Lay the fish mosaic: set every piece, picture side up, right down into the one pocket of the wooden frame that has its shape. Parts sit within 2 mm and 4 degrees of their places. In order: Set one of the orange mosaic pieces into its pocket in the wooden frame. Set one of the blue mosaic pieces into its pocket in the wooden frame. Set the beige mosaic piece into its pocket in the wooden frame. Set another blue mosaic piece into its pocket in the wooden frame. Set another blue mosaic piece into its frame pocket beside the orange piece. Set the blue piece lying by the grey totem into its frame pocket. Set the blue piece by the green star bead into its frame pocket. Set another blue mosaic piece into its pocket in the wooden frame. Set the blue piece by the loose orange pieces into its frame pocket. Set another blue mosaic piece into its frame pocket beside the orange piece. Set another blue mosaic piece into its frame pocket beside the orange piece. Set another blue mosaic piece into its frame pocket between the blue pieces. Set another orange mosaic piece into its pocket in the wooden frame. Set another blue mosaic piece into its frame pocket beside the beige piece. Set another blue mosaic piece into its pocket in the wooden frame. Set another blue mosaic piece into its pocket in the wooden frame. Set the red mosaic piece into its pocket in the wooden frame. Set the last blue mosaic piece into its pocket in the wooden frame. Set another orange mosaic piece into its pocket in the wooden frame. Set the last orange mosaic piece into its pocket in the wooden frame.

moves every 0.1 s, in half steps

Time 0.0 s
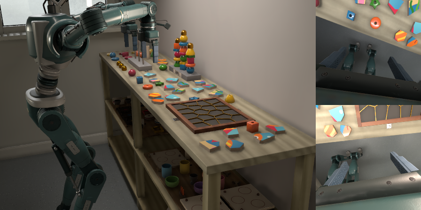C520 R489590646500600501543500410110e441540588 L462594738500600500544500410110e416550796

hold
B500501498
B500504494
B500508488
B500512482
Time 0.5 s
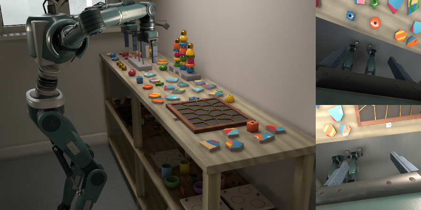C520 R488590645500600501542501409110e439540588 L462594738500600500542500409110e417550797

B499516476
B499519470
B500523464
B500526459
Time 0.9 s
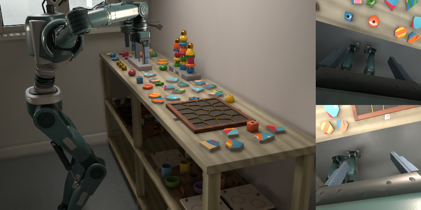C520 R480590642501600501534501406110e426540589 L462594737500600500534500406110e422550799

B500529454
B500532450
B500534447
B500536444
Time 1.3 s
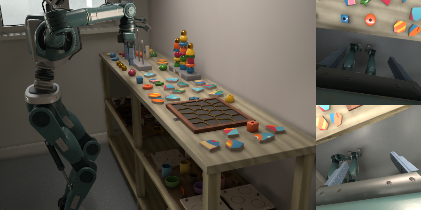C520 R466590638501600501520501402110e405540594 L462594735500600500521500402110e431550802

B501538441
B501539439
B501540438
B500540438
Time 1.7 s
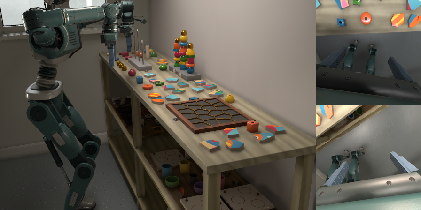C520 R448590637501600501503501400110e381540603 L461594733500600500503500400110e442550804

B500540437
B500539438
B501539439
B501538441
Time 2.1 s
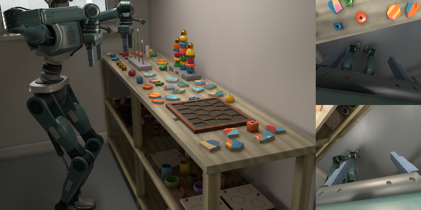C520 R430590639501600500485501401110e357540618 L459594730500600500485500401110e454550804

B501536443
B500534446
B500532450
B500529455
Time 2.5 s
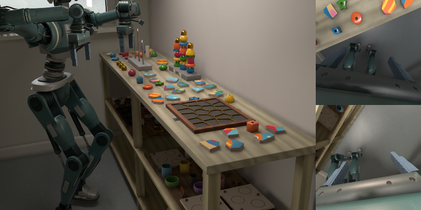C520 R414590643501600500469501405110e339540633 L458594729500600500470500405110e464550802

B500527459
B499523464
B499520469
B500516475
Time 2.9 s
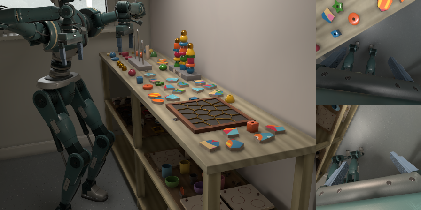C520 R404589647501600500459500409110e328540646 L457594728500600500460500409110e471550800

B500512481
B500508487
B500504493
hold
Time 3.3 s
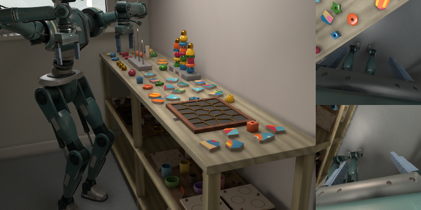C520 R400589649501600500455500410110e325540651 L456594727500600500456500410110e473550799

hold
hold
hold
hold
Le497486503
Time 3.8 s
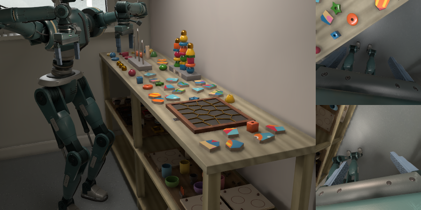C520 R400590649501600500455500410110e325540651 L456594727500600500456500410110e473550799

Le492464506
Le487448506
Le482442507
Le480444504
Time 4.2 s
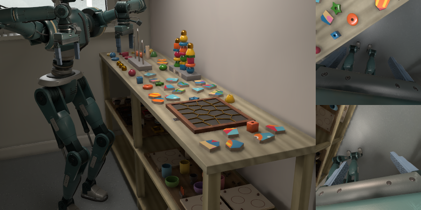C520 R400590649501600500455500410110e325540651 L456594727500600500456500410110e471540800

L500500500e484458503
hold
hold
hold
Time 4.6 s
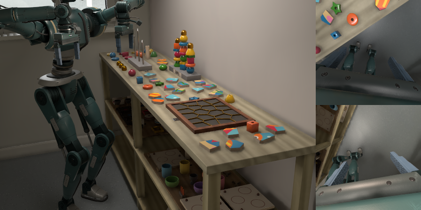C520 R400590649501600500455500410110e325540651 L456594727500600500456500410110e469535801

L506500516500496500467
L513500534500492500500
L523500562500486500500
L533500585500478500500
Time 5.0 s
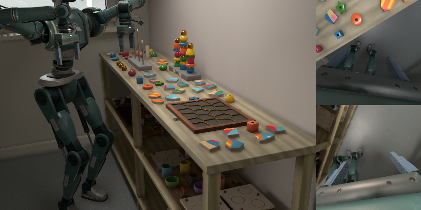C520 R400590649501600500455501410110e325540651 L459594734500600500461500408090e471535808

L541498607500470500500e509496610
L543498618500466500500e501500622
L544500626500464500500e492508627
L545502627501464502500e485516625
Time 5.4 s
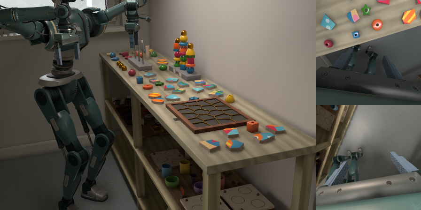C520 R400590649501600500455501410110e325540651 L467594757500600499483499401077e472536832

L546500626503464500500
L548498625502464499500
L548498625502464499500
L546500626501464502500
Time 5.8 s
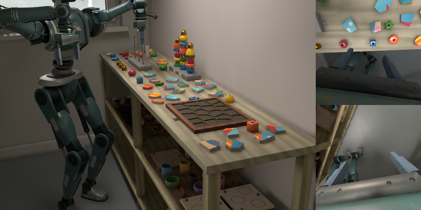C520 R400590649501600500455501410110e325540651 L477594783500600499509499400077e466542858

L546500626501464502500e448542596
L546500626502464499500e443542588
L545498627502464499500e444548576
L541498628502464499500e443550566
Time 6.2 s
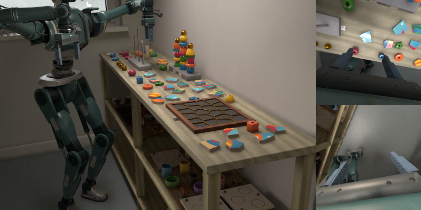C520 R400590649501600500455501410110e325540651 L486594810500600499534499406077e454552877

L536500629503464500500e444550558
L533500632503464500500
L529498633503464500500
L523498632502464499500
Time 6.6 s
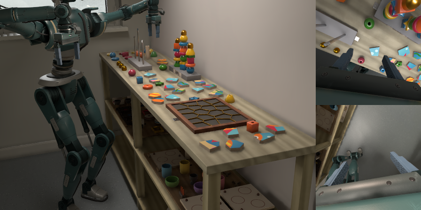C520 R400590649501600500455501410110e325540651 L493594837500600500557500418077e443562887

L520498635502464499500
L520500635502464499500
L520502635503464500500
L519504634503464500500
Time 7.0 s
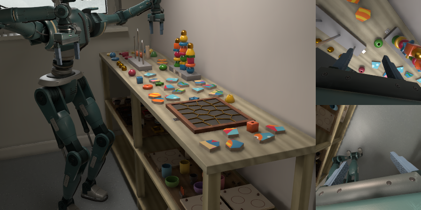C520 R400590649501600500455501410110e325540651 L497595864500600499576500436077e434570892

L517514632502464499500
L519528628502464499500
L518550621502464499500
L518570611503464500500e491510502
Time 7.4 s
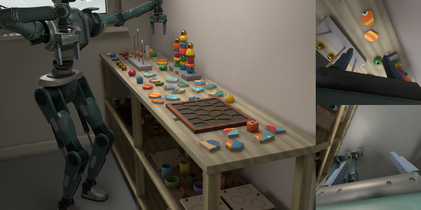C520 R400590649501600500455501410110e325540651 L500601890500600499591500458077e430572894

L514590593503464500500e491512502
L514604575502464499500e493512501
L508612553502464499500e496510501
L508610535502468499500
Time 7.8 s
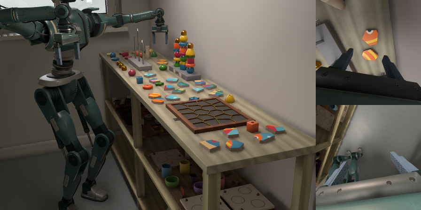C520 R400590649501600500455501410110e325540651 L502622906500600500598500482077e428574894

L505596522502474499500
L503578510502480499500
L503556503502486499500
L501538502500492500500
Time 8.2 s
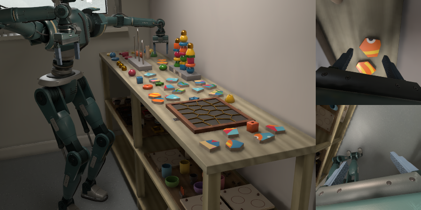C520 R400590649501600500455500410110e325540651 L502639909500600501600500498077e430574894

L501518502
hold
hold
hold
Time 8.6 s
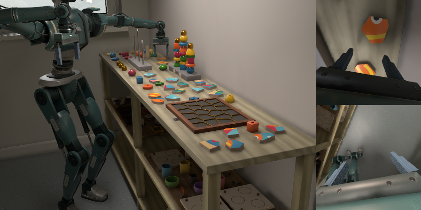C520 R400590649501600500455500410110e325540651 L502641909500600500600500499077e430573894

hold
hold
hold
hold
